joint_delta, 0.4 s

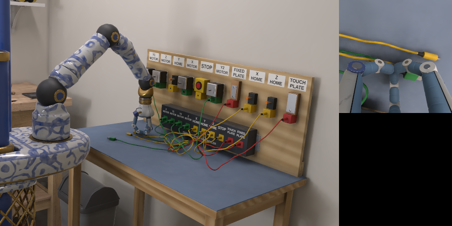R joints -6 44 2 92 -2 44 -76, 566 66 13, 0 0 -100, 9 100 0, 1, tips 0 -11 130, 6 0 133, -8 1 133. Torso joints 577. Base. Camera -685 -1463 582, 66 72 -23, 74 -66 7

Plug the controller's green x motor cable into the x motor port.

R500496500500500505500499t500502498i489497492m511497492 B500500500
